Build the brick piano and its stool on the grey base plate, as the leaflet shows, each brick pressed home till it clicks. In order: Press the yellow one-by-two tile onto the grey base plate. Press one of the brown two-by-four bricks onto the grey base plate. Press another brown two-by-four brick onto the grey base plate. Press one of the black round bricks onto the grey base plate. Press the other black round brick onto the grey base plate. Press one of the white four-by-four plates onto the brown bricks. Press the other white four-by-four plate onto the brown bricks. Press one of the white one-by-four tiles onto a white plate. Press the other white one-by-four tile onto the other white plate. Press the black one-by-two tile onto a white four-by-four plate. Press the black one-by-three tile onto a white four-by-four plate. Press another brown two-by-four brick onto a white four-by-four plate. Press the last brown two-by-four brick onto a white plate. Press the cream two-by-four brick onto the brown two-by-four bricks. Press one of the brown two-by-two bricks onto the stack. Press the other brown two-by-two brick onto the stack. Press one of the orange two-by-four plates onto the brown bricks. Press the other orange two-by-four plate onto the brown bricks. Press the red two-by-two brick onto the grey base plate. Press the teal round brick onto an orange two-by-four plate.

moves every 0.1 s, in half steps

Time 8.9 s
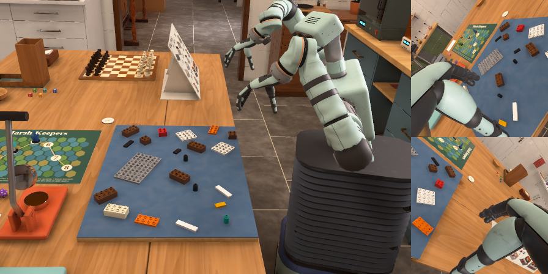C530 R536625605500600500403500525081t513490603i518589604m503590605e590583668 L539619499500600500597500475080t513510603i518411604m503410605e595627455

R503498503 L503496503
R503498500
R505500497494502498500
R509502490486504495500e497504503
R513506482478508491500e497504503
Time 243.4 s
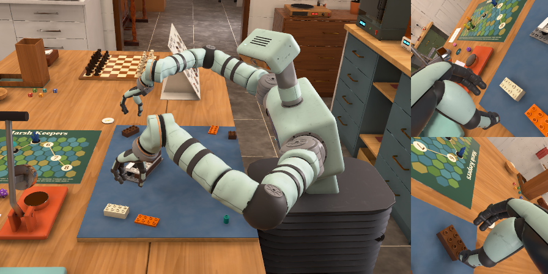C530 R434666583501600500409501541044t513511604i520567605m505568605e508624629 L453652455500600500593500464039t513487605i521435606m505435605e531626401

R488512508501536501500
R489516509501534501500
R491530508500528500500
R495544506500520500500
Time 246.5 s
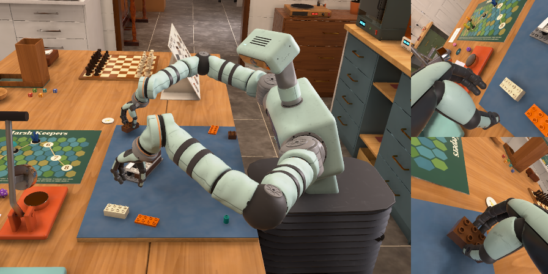C530 R431678585500600500423500563026t513520604i520559605m505559605e503629624 L453652455500600500593500464039t513487605i521435606m505435605e531626401

R505412494
R512422462500496500500
R523442429500492500500
R529464411500490500500
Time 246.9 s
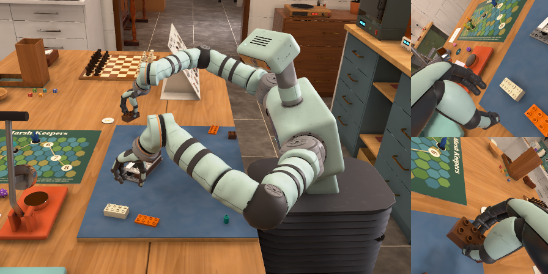C530 R435663574500600500420500560026t513520604i520558605m506558605e502621620 L453652455500600500593500464039t513487605i521435606m505435605e531626401

R531478402500490500500
R533486400500488500500
R533490400500488500500
R533494400500488500500 L503496503
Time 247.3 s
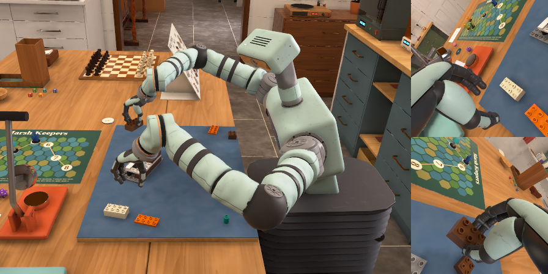C530 R441661551500600500415500553026t513520604i520558605m506558605e498616607 L453652455500600500593500464039t513487605i521435606m505435605e531626401

R533496400497488500500
R533500400497488500500
R531504402500490500500
R531510402500490500500
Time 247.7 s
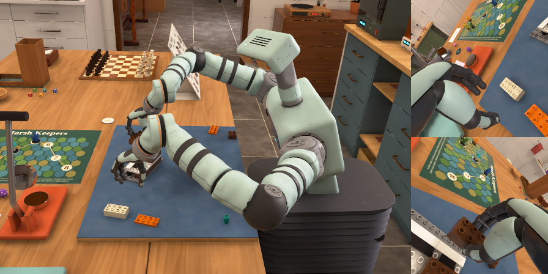C530 R448662528500600500411500546026t513520604i520558605m506558605e494614591 L453652455500600500593500464039t513487605i521435606m505435605e531626401

R530516406497488500500
R525528423497490500500
R521542446499494501500
R511542472499496501500
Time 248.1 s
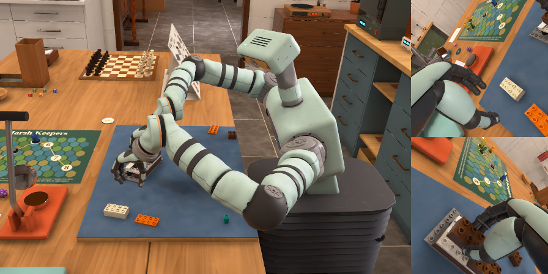C530 R453670513500600500408500540026t513520604i520558605m506558605e493617577 L453652455500600500593500464039t513487605i521435606m505435605e531626401

R505534494
R503520503
hold
hold
hold
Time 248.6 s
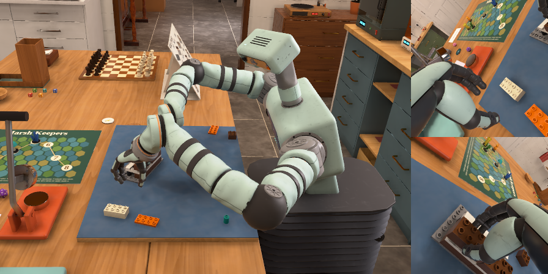C530 R453674512500600499408500539026t513520604i520558605m506558605e492620576 L453652455500600500593500464039t513487605i521435606m505435605e531626401

R502500507
R502504513499500501500
R502502510
R502500507
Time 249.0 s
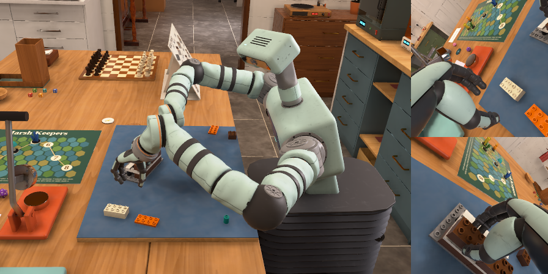C530 R453675514499600499408500539026t513520604i520558605m506558605e492621578 L453652455500600500593500464039t513487605i521435606m505435605e531626401

hold
R501498501
R501500501
hold
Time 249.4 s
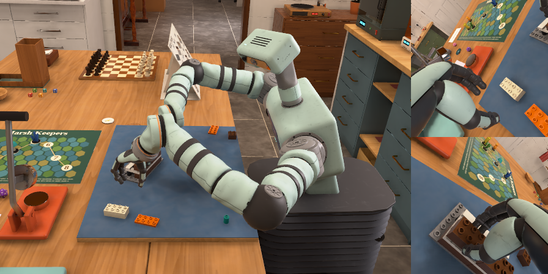C530 R452675514499600499408500539026t513520604i520558605m506558605e492621578 L453652455500600500593500464039t513487605i521435606m505435605e531626401

R503500503
R503502503
R501504501
R501506501
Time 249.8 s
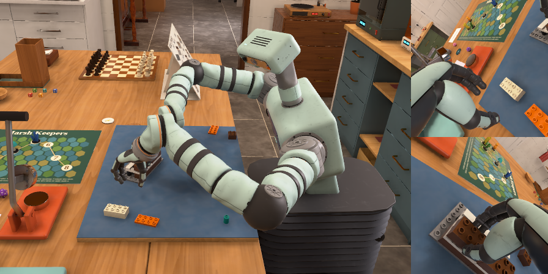C530 R452676514499600499408499539026t513520604i520558605m506558605e492622578 L453652455500600500593500464039t513487605i521435606m505435605e531626401

R503508503
R501512501
R501514501
R503516503
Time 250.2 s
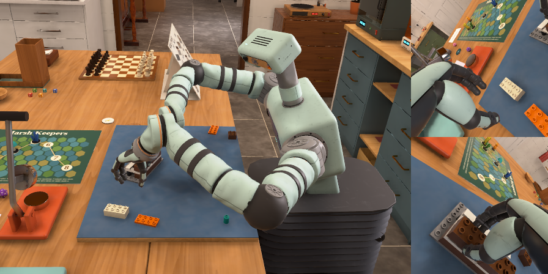C530 R452676514498600499408499539026t513520604i520558605m506558605e492622578 L454652455500600500593500464039t513487605i521435606m505435605e531626401

R501520501
R501522501
hold
hold
R501512501
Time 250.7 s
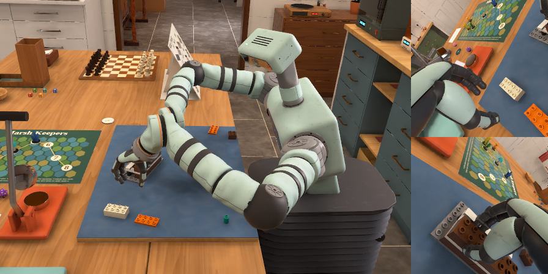C530 R452677514498600499408499539026t513520604i520558605m506558605e492623578 L454652455500600500593500464039t513487605i521435606m505435605e530627401

R503506503
R503502503
R501500501
R503500503
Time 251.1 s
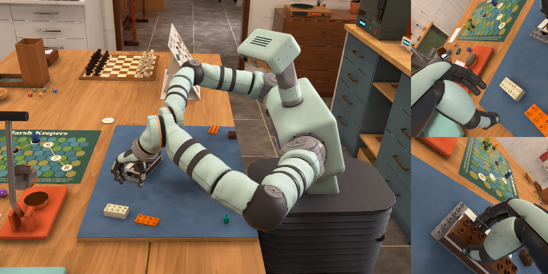C530 R452677514499600499408499539026t513520604i520558605m506558605e492622578 L453652455500600500593500464039t513487605i521435606m505435605e530627401

hold
hold
R503498503t502522493i499490497m499489496 L498502506500514500500t500502500i499497500m500497500
Rt500508498i500497499m500496499 L491508510500530500500
R501498501t500499500i500501500m500501500 L489510512500534500500
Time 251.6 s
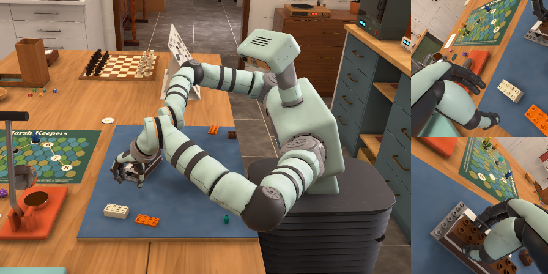C530 R452677514499600499408499539027t513519604i520559605m506559605e492622578 L452653456500600500589500454042t513488605i520433606m505433606e529628402

R501496501t500499500i500501500m500501500 L489510512500534500500
R503494503t500499500i500502500m500502500 L491510510500536500500
R503492503t500498500i500502500m500502500 L491512510500536500500
R501480501t500494500i500505500m500505500 L489512512500534500500
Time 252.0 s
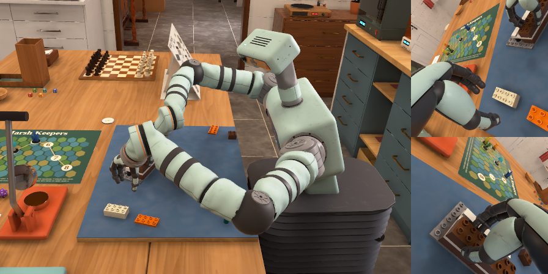C530 R452676514499600499408500539031t513517605i521561605m506561605e492621578 L449656458500600500573500431044t513489605i520432606m505432606e525632404

R502462504i500505500 L489510512500534500500
R502440515500498500500t500497500i500503500 L491510510500534500500
R503424532500496500500m499501500 L492512512499534501500
R503428556500494500500t500501500 L491512513499534501500
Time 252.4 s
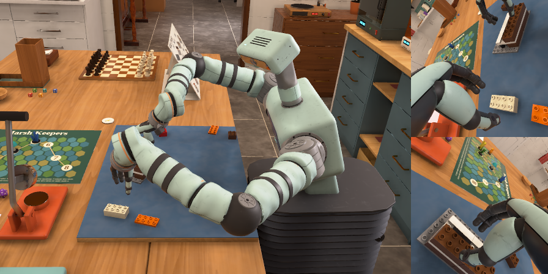C530 R452664517499600499408499538040t513512605i521565605m506565605e494614582 L447659460500600500552500415044t513489605i520432606m505432606e519636407

R502434576501492499500e510484573 L489512512500534500500
R499442588501490499500 L489512512500534500500
R500448591501490499500 L489512512500534500500
R500450594501490499500 L489512512500534500500
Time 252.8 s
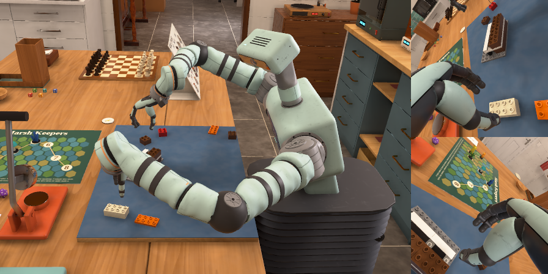C530 R452651536499600499405499531039t513513605i521565605m505565605e498610601 L444663462500600501527501404044t513489605i520432606m505432606e513640413

R501450595501488499500 L491512510497534500500
R501454595501488499500 L491512510497534500500
R501456595501490499500 L492512512500534500500
R501458592501490499500 L492516512500534500500
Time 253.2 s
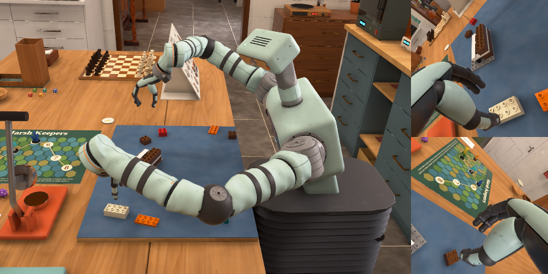C530 R452641556500600499403500523039t513513605i521565605m505565605e506610619 L441666464500600501501501400044t513489605i520432606m505432606e506641422

R502460585501490499500 L491520510499534501500
R500468569501492499500 L493532507499528501500
R500476551 L496542504500518500500
R503486527501498501500 L499544501500508500500
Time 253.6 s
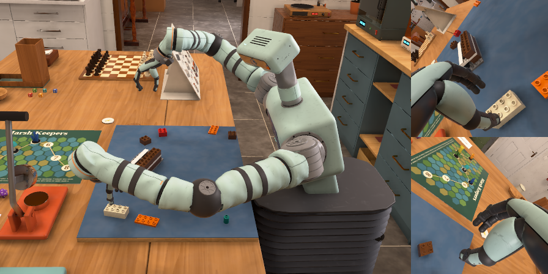C530 R452635572500600500401500517039t513513605i521565605m505565605e513611630 L439674466500600501480501402044t513489605i520432606m505432606e501644429

L501538501499502501500
R501496499 L503520500
hold
hold
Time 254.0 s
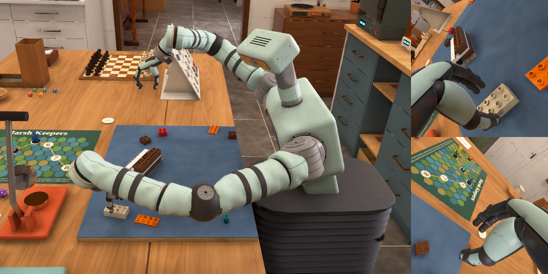C530 R452634573500600500401500516039t513513605i521565605m505565605e514611630 L439679466500600500479500402044t513489605i520432606m505432606e501647429

hold
L504512501
R503498500 L503526500
L503526500
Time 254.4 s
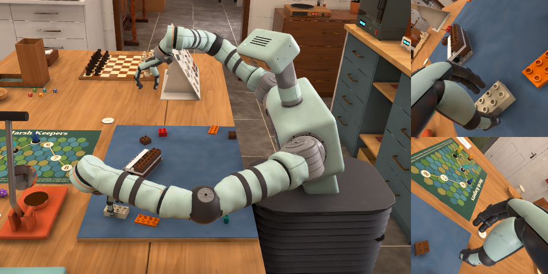C530 R452634573500600500401500516039t513513605i521565605m505565605e514611630 L439683466500600500479500402044t513489605i520432606m505432606e501649429

L503520500499500499500
L504510501
hold
hold
hold
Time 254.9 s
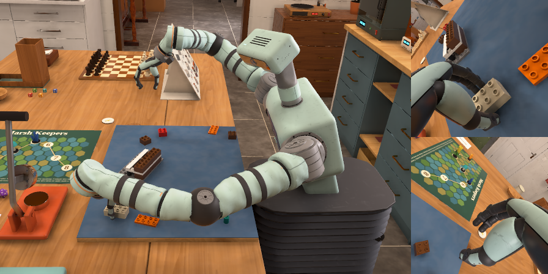C530 R452634573500600500401500516039t513513605i521565605m505565605e514611630 L439686466501600500479500402044t513489605i520432606m505432606e501651430

Lt500497500i500503500m500503500
Lt500494500i500505500m500505500
Lm500505500
Lt500495500i500505500m500505500
Lt500496500i500506500m500506500
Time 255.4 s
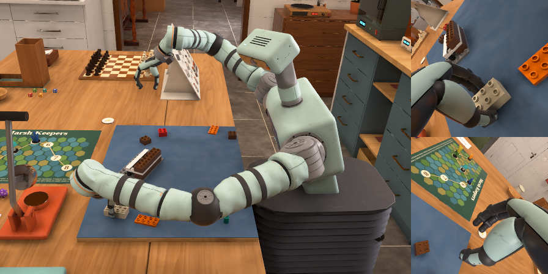C530 R452634573500600500401500516039t513513605i521565605m505565605e514611630 L439686466501600500479500402033t513483605i520437606m505438606e501650430

Lt500496500i500506500m500506500
Lt500499500i500506500m500506500
Lt500494499i500503499m500503499
Lt501481495i499508498m499508497
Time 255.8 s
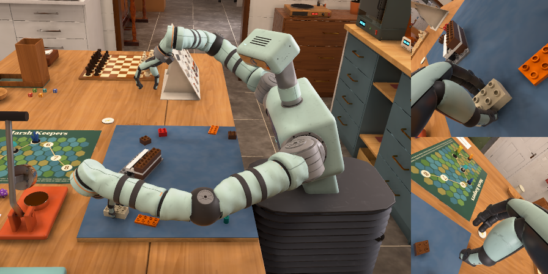C530 R452634573500600500401500516039t513513605i521565605m505565605e514611630 L439686466501600500479500402028t513483605i520442606m506442606e501650430

Lt503469489i499513496m499512494
L503494500t503467487i498515495m499514493
L503476500t503467487i498517494m500516493
L503456500
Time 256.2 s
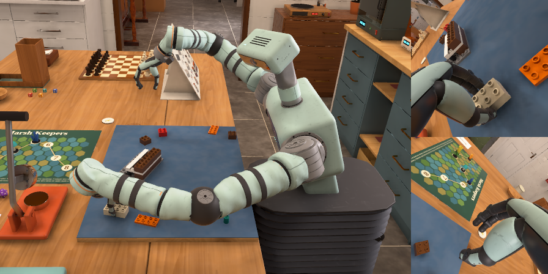C530 R452634573500600500401500516039t513513605i521565605m505565605e514611630 L439684466501600500479500402025t513480604i519442605m505442605e501649430

L503432500
L504414504500498500500i498516495
L508424521500486500500
L515446537500474500500e508478485
